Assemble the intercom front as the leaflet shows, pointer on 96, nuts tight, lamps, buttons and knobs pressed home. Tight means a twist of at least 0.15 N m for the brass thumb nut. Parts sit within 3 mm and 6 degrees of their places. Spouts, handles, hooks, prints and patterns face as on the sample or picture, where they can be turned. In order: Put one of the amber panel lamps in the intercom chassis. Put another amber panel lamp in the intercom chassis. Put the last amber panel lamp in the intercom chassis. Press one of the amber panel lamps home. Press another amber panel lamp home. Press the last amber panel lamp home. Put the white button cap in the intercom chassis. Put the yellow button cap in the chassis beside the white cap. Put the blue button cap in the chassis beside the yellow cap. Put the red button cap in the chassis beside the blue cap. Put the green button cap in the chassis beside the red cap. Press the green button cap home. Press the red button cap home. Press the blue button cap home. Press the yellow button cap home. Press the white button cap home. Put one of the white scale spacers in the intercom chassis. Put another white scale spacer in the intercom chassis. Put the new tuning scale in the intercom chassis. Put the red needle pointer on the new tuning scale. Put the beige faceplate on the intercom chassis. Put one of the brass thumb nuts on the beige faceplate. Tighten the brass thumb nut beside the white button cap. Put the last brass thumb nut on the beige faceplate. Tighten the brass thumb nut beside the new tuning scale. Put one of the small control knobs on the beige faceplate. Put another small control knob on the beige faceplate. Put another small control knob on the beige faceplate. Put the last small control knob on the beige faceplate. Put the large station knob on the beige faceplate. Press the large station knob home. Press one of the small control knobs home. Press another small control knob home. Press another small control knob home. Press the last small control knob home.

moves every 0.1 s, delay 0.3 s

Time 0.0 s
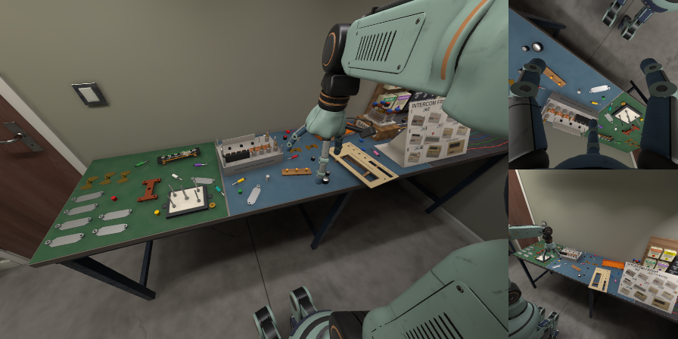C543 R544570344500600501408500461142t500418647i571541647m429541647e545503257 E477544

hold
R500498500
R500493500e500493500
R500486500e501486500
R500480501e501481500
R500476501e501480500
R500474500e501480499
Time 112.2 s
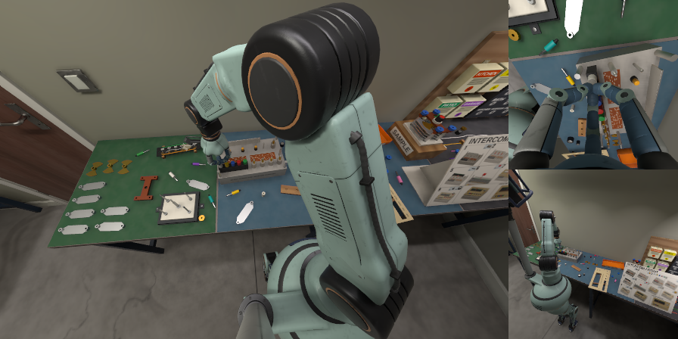C559 R467636346500600500554500584000t500492646i506503646m494503646e515521296 E495560

R500517499t500506497i493496496m507497496
R500516499t500507496i492496496m509497496
Rm509496496
Rt500507497
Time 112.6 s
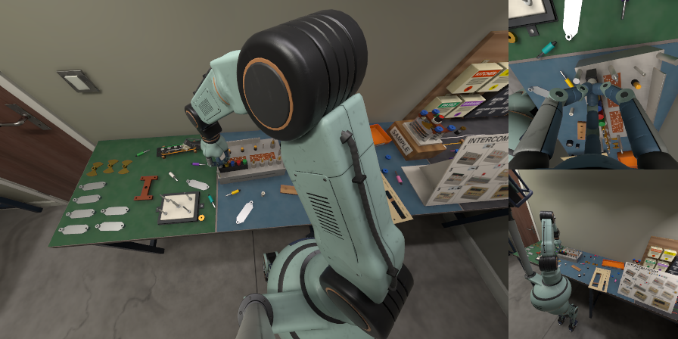C559 R466639347499600500554500584000t500491647i506502646m494502646e513523298 E495560

hold
R500512499
R500509499
R500503499
R502495499500499499500
R508486496500494500500
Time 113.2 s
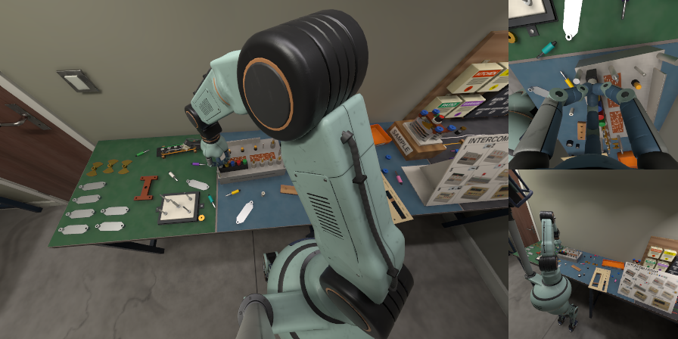C559 R467639347500600500554500584000t500492647i506503645m494503645e514523298 E495560

R515479492500487500500
R527483487499479500500t500501498i497499497m503499497
R535491483499472500500t500492500i507504500m493505500
R541502479499466500500t500486500i514508500m487508500
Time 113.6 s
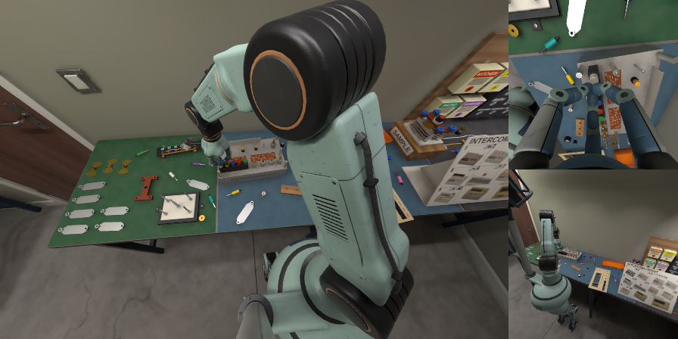C559 R469634345500600500548500588000t500492646i506503646m494503646e516520296 E495560

R546512477499462500500t500486501i513508501m487508501
R547522476500462500500
R546529477500462500500t500497500
R543533478499464500500
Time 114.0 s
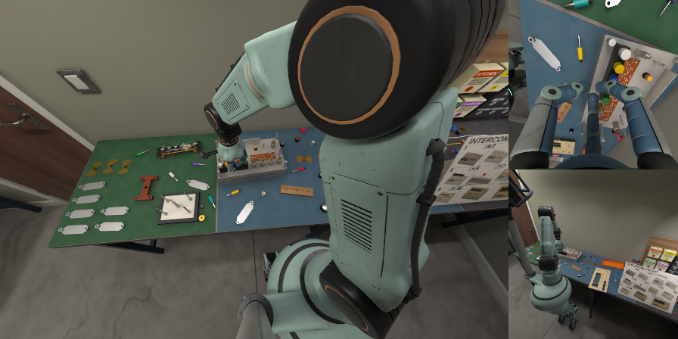C559 R485633337500600500505500600018t500482646i514508646m486508646e525512289 E495560

R537533481499469500500
R528529486500476499500
R518523491500484499500
R509515495500492500500
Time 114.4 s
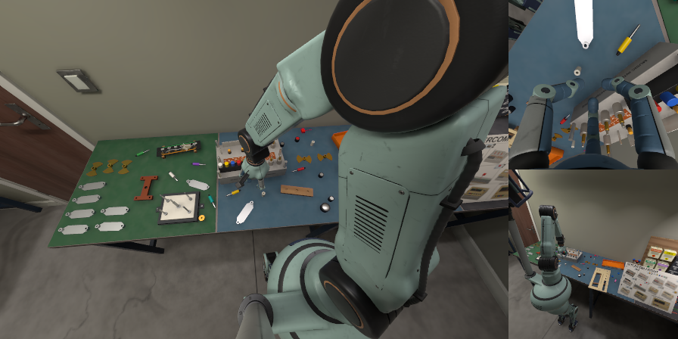C559 R505646327499600500452500587031t500477647i520512647m480512646e532510288 E495560

R503509498
hold
hold
hold
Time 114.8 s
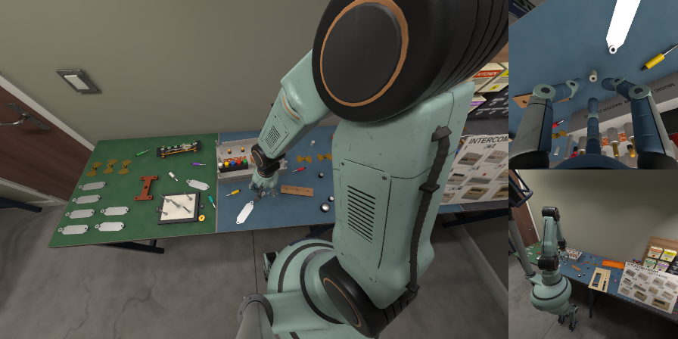C559 R512655324500600500435500576031t500477647i520512647m480512646e531513294 E495560

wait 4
R500504500t500502499i497498499m502499499
R500509500t500505498i493496497m507496497
R500515501t500501500i498499500m502499500
R500518501t500503499i496498498m504498498
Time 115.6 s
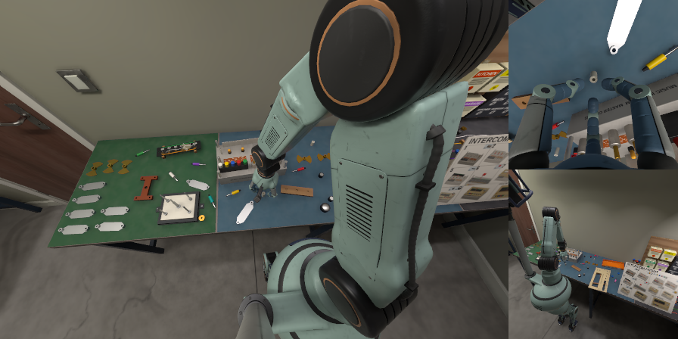C559 R512655324500600500435500576031t500477647i520512647m480512646e531513294 E495560

R500518500t500497501i503502501m497502501
R499515500500499500500t500501500i498499500m502499500
R500510500t500504499i494497498m506497498
R500506500
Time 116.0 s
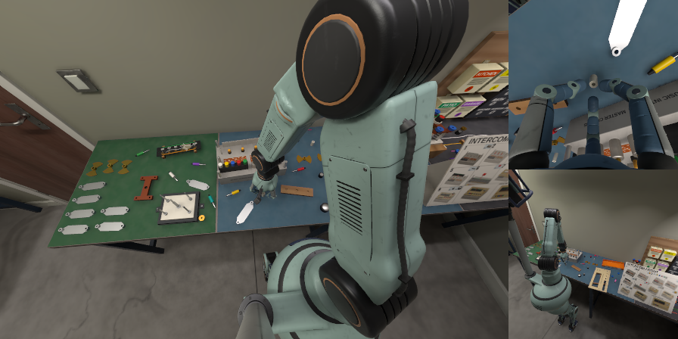C559 R512661324500600500435500576023t500479646i516509645m483509645e529517299 E495560

R500503500t500498501i504502502m497502502
hold
hold
hold
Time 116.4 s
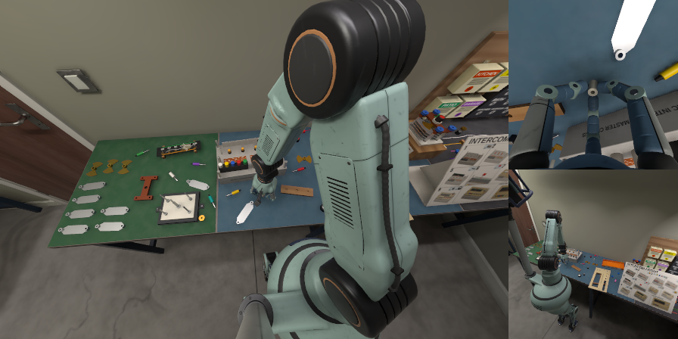C559 R512666324500600500434500575014t500483645i512507644m488507644e526521303 E495560

Rt500502500i498499500m502499500
Rt500510500i495497500m504497500
Rm504497500
Rt500505500i495497500m504497500
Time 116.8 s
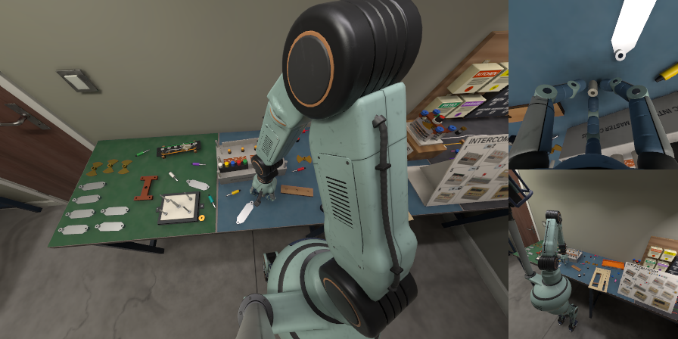C559 R512666324500600500434500575025t500479646i518510647m482510647e526521303 E495560

Rt500502500i496497500m505497500
Rt500504498i494497497m505497497
Rt500509495i488494493m511494493
Rt500513493i484491489m516492490
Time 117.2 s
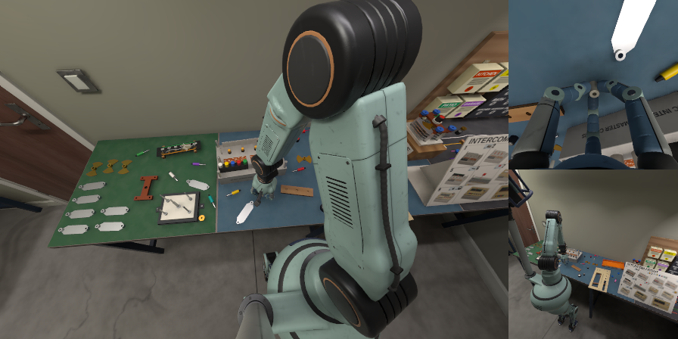C559 R512666324500600500434500575013t500487647i513507647m486507647e526521303 E495560

Rt500513493m516492490
hold
Rm517491490
hold
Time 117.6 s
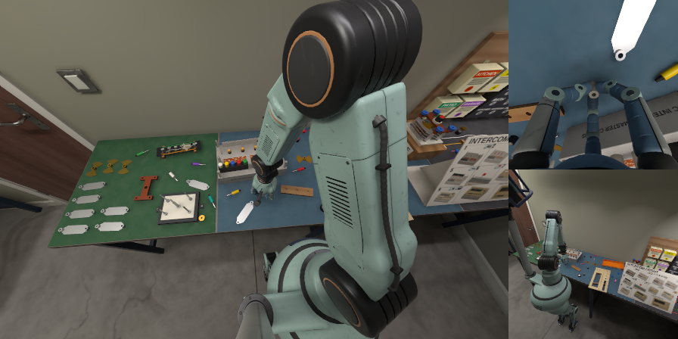C559 R512666324500600500434500575009t500489646i511506646m487506646e526521303 E495560

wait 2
R500499500
R500494500
R499489500
R496480502500495500500
R492470505500488500500
R486461509500479500500
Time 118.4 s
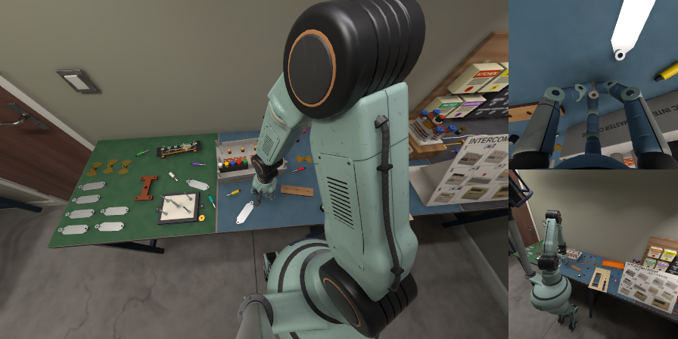C559 R512665324500600500434500575009t500489646i511506645m488506646e527520302 E495560

R481455513499470500500
R476452516499464500500
R473454518500462500500
R469461524500460500500
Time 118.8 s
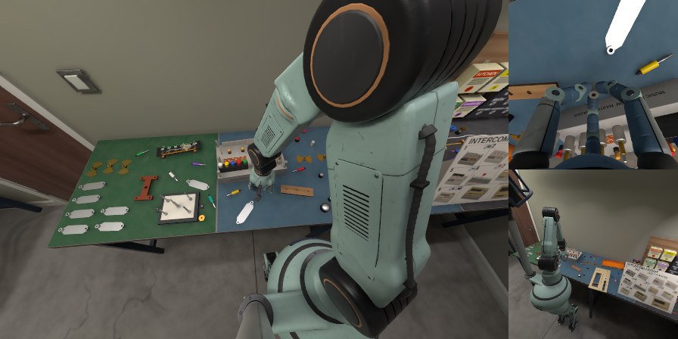C559 R508653326500600500422500562009t500489646i511506645m488506646e530513293 E495560

R466471530499461500500
R461483538499463500500
R457494545500464501500
R455502548500466501500
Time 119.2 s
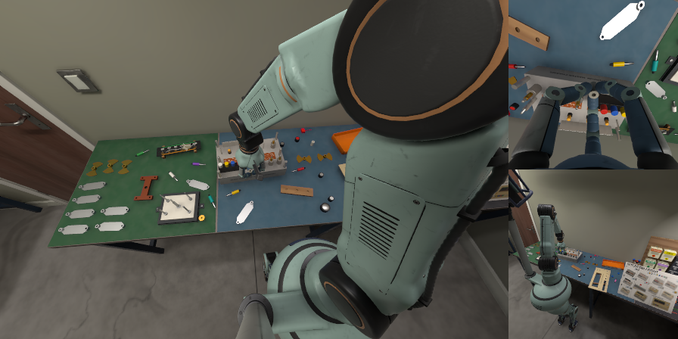C559 R496632335500600500401500510009t500489646i511506645m488506646e532508286 E495560

R457506548500469501500
R462509543500473501500
R470511535501479501500
R481510522501487501500
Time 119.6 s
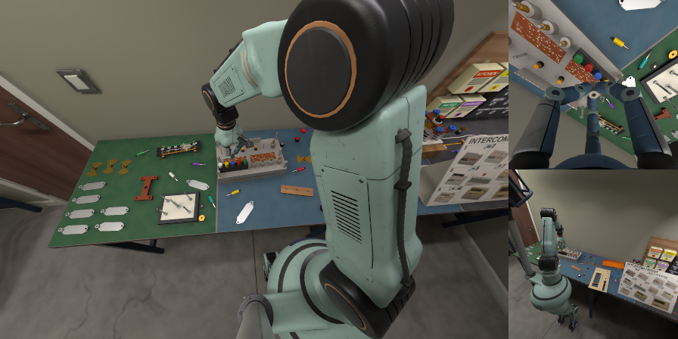C559 R478628353501600499410500457009t500489646i511506645m488506646e522518296 E495560

R491507511501494500500
R496504504501498500500
R499502501i486493492m516490490
hold
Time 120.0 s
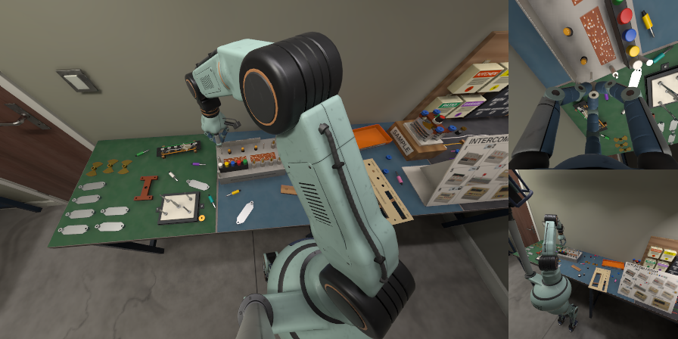C559 R465632368501600499428500430009t500489646i511506645m488506646e513531307 E495560

hold
hold
hold
Ri487491492m517491489
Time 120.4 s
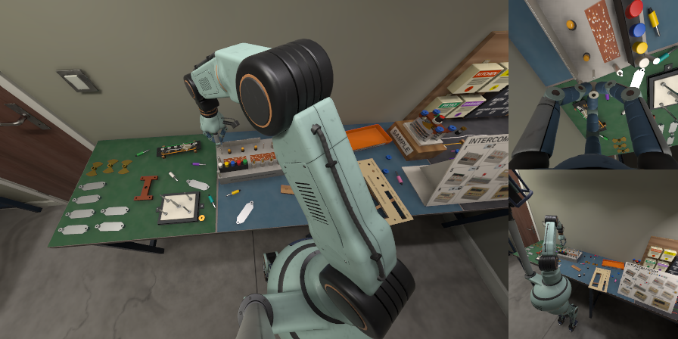C559 R464633369501600500430500429009t500489646i510506645m487506646e512533308 E495560

hold
hold
R500505500
R501510499
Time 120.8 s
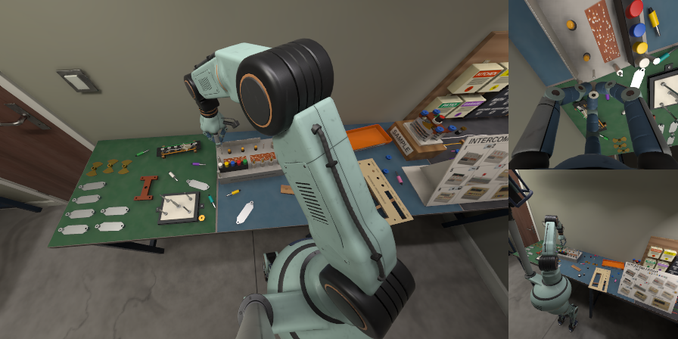C559 R464633369501600500429500429009t500489646i510506645m487506646e512532308 E495560

R501514499
R501517499
R500517499
R500516500
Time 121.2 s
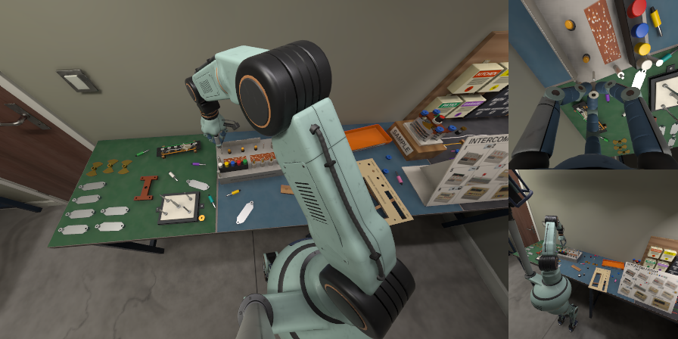C559 R464636369501600500429500429009t500489646i511506645m487506646e512533308 E495560

R500518500
R501520500
R500517500
R500512499t499512493i488491492m517492489
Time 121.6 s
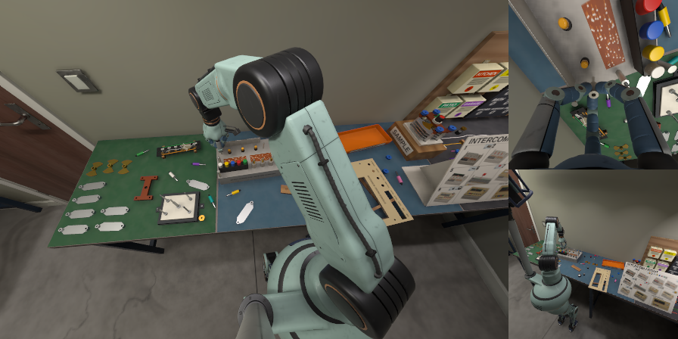C559 R464643369501600500429500429009t500489646i511506645m487506646e510536310 E495560

R500506499
hold
hold
R500500500t499509495i490494494m513494493
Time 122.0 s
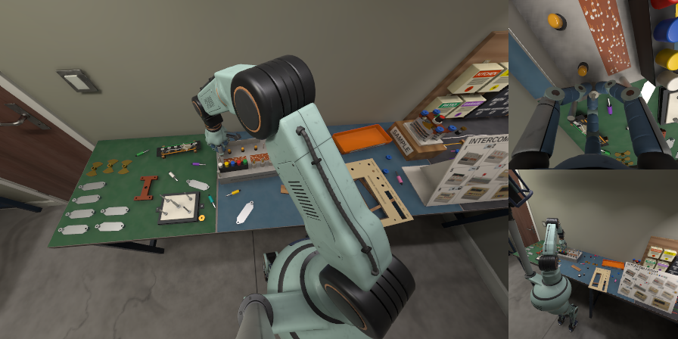C559 R464650368501600500429500429009t500489645i511506645m488506645e509539312 E495560

Rt500503498i497498498m505498498
Rt500499500i501500500m499500500
Rt500497500i503501500m497501500
Rt500496500i504502500m496502500
hold
Rt500497500m499501500
Rt500497501i502502501m500501501
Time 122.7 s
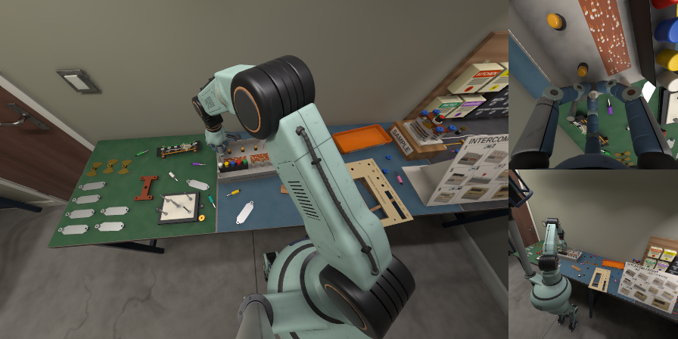C559 R464650369501600500429500429013t500487646i513506646m486507646e509539312 E495560

Rt500497501m500501501
Rm500501501
Rt500498500i501501500
R500499500m500501500
R499497500
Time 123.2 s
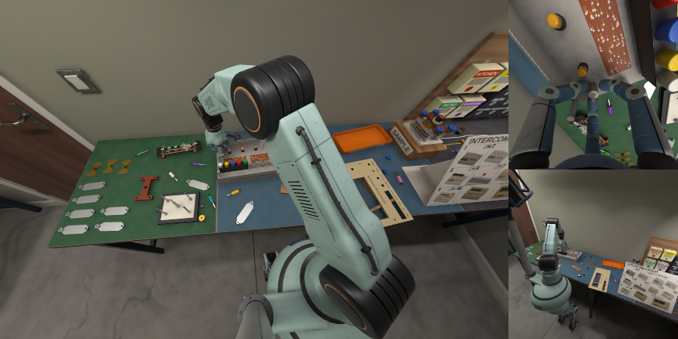C559 R464650369501600500429500429022t500481646i517509647m483509647e509539312 E495560

R499490499
R500483499m499500500
R502475500
R506471502500502500500t500497500i503502500m497502500
R517473505500507500500m497502500
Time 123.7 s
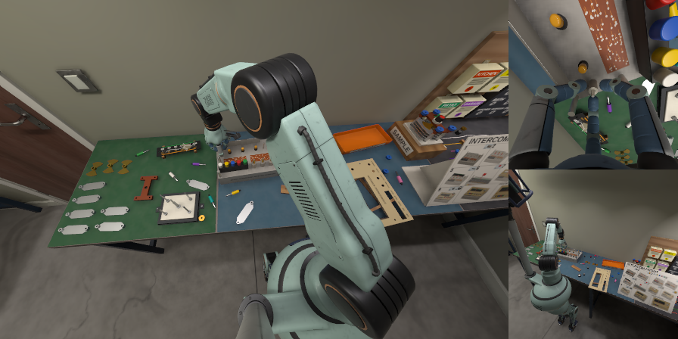C559 R464647368500600500429500429024t500480646i517510646m483510647e509538311 E495560

R531478508500513500500
R547485511500520500500t500499500
R560491514499525500500
R566495516499527500500
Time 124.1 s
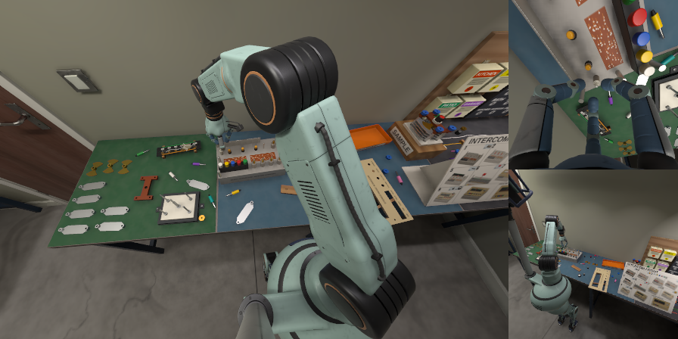C559 R470635370500600500424500435029t500477646i520511646m480511647e514532308 E495560

R568497516500528499500
R568498516500529499500
R569498516500529499500
R568500516500528499500
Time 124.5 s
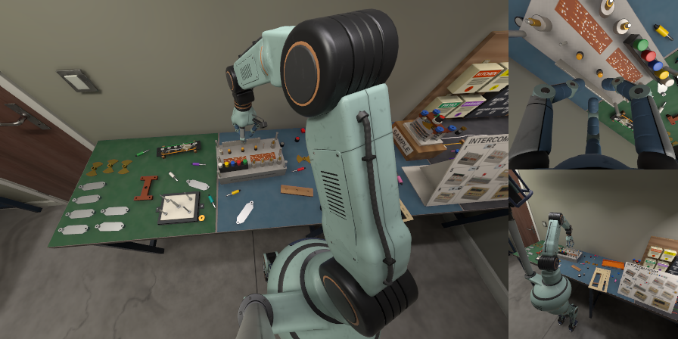C559 R496631376499600500405499468031t500477646i520512646m480512647e526525309 E495560

R568503516500528499500
R566509516500528499500
R565515515500527499500
R563522515500526499500
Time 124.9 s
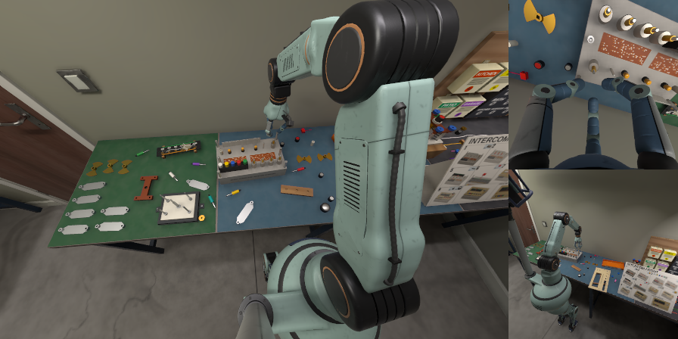C559 R527631383500600500401500511031t500477646i520512646m480512647e540523311 E495560

R561527515501526499500
R558531514501524499500
R551531512500521499500
R539528509500517499500
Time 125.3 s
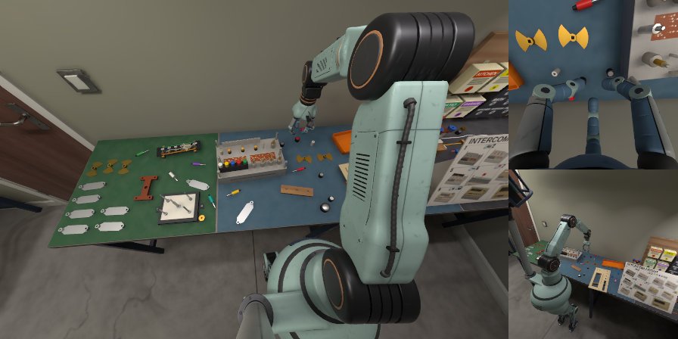C559 R555639390499600499414500551031t500477646i520512646m480512647e553528317 E495560

R527524506501511499500
R513516503501505500500
R504510501500502500500
hold
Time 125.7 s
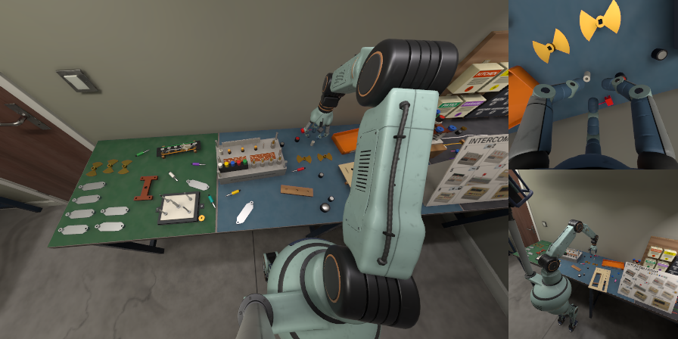C559 R576652394500600499432500574031t500477646i520512646m480512647e564538324 E495560

hold
R500500500
hold
hold
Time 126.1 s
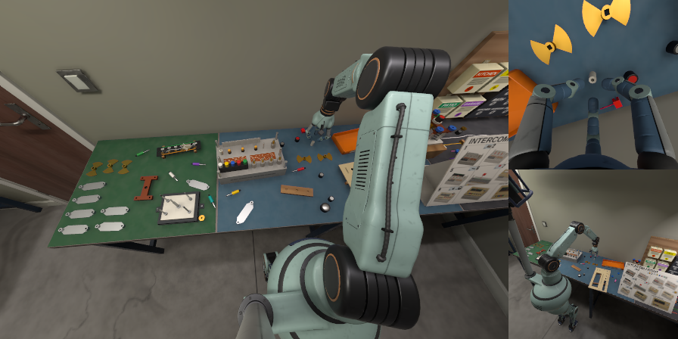C559 R578655395500600500435500576031t500477646i520512646m480512647e566542327 E495560

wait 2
R500504500t500501500i498499499m503498499
R500508500t500506498i492495497m509495497
R500514500t500502499i497498499m503498499
R501517500t500506498i492495497m508495497
R501517500t500500501i500500501m501500500
R500514500t500504499i495497498m506497498
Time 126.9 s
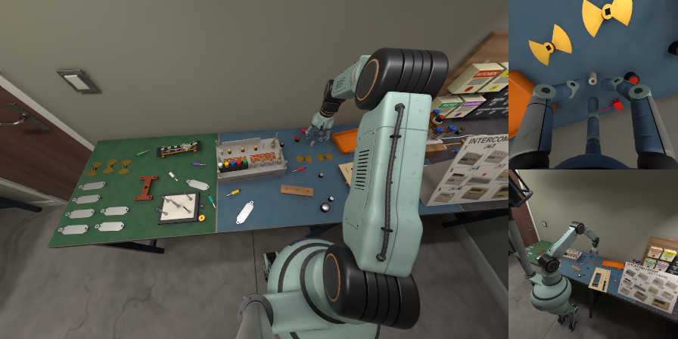C559 R578657395500600500435500576025t500479646i518510645m483510646e566543327 E495560

R500510500t500497502i505503503m494503503
R500506500i505503502
R500503500
hold
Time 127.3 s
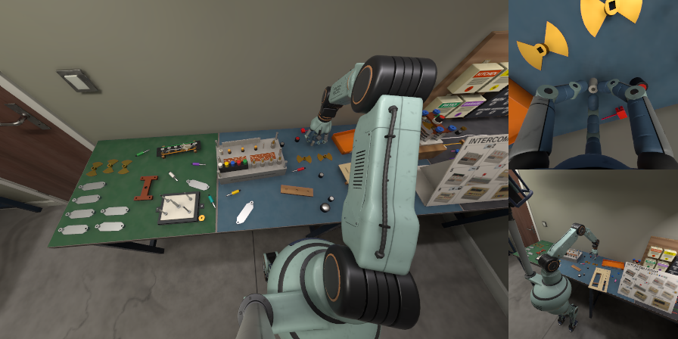C559 R578664395500600499435500576016t500482645i514508644m487507644e567547329 E495560

Rm499501500
hold
Rt500505500i495497500m505497500
Ri492495500m505497500
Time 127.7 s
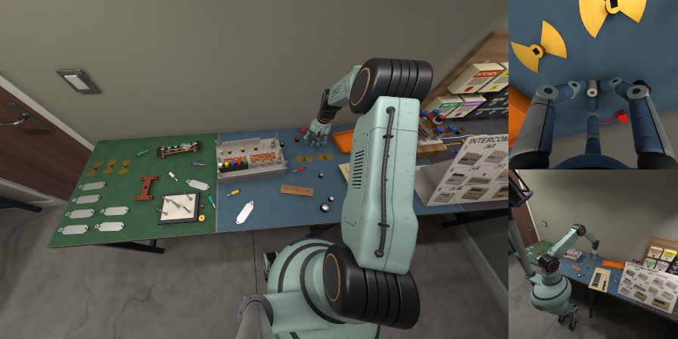C559 R578666395500600500435500576025t500479647i518510646m482510647e567548330 E495560

Rt500506500i496498500m505497500
Rt500505500i495498500m505497500
Rt500504498i495498498m506497497
Rt500507496i490494494m510494494
Rt500509495i488492492m512493492
